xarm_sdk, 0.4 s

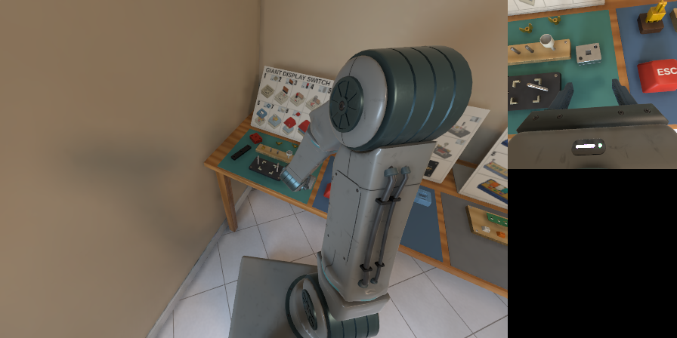R 481 34 40, 61 -23 -76, -36 -93 0, 74. Base. Camera -1 160 634, 64 8 -76, 13 -99 0
arm.set_servo_cartesian([481.3, 33.7, 39.8, -179.7, -40.4, -21.1])
arm.set_gripper_position(572)
base.move(0.0, 0.0, 0.0)

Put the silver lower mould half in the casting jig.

arm.set_servo_cartesian([537.7, 17.3, 25.9, -180.3, -40.6, -20.3])
base.move(-0.1, 0.0, 0.0)
